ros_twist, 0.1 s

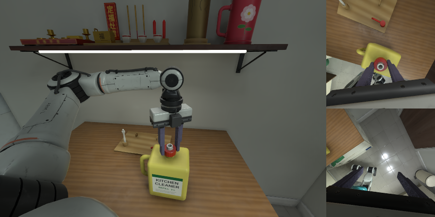R 385 -270 1152, 0 0 -100, 0 -100 0, 128. L 388 302 1008, 0 0 -100, 91 -40 0, 48. Base. Head 47 25. Camera 133 67 1331, 62 66 -42, 73 -69 0

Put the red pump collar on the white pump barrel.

right_twist: {linear: {x: 0.000, y: 0.000, z: 0.000}, angular: {x: 0.00, y: 0.00, z: 0.00}}
right_gripper: {position: 0.128}
left_twist: {linear: {x: -0.001, y: 0.000, z: -0.003}, angular: {x: 0.00, y: 0.06, z: -1.95}}
left_gripper: {position: 0.038}
cmd_vel: {linear: {x: 0.000, y: 0.000}, angular: {z: 0.00}}
head: {pan: 0.00, tilt: 0.00}
